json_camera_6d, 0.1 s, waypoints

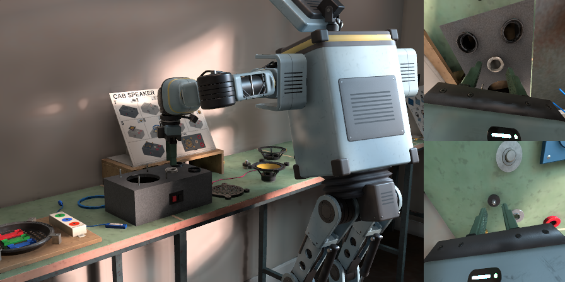R 488 -43 2442, 0 98 21, 72 14 -68, 33. L -136 62 1677, 0 98 21, 28 20 -94, 54. Base. Camera 576, 0 -98 -22
{"right": {"position": [0.488, -0.043, 2.442], "rotation": [0.693, -0.153, 0.705, 0.721, 0.143, -0.678], "gripper": 0.033}, "left": {"position": [-0.136, 0.062, 1.677], "rotation": [0.961, -0.058, 0.271, 0.277, 0.202, -0.940], "gripper": 0.054}, "base": [0.000, 0.000, 0.000]}

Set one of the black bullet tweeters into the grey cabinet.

{"right": {"position": [0.487, -0.043, 2.443], "rotation": [0.686, -0.155, 0.710, 0.727, 0.142, -0.672], "gripper": 0.033}, "left": {"position": [-0.114, 0.005, 1.758], "rotation": [1.000, -0.002, -0.002, -0.002, 0.212, -0.977], "gripper": 0.054}, "base": [0.000, 0.000, 0.000]}
